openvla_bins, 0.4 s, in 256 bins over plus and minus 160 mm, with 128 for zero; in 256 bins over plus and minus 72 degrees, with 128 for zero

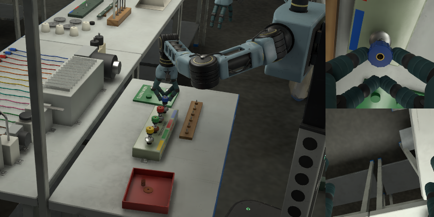R 263 -390 2231, -6 88 47, -48 39 -79, 112, tips 19 -66 131, 19 66 131, -19 66 131, -19 -66 131. L 9 -51 1948, -6 88 47, -100 -3 -6, 21, tips 19 19 131, 19 -18 131, -19 -6 127, -19 6 127. Base. Camera 981, 6 -88 -47

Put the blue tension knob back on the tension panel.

128 128 128 128 128 128 255 128 128 128 128 128 128 128 128 128 128 128 128 138 132 122 123 206 170 15 128 128 128 128 128 128 128 128 128 128 128 128 128 128 128
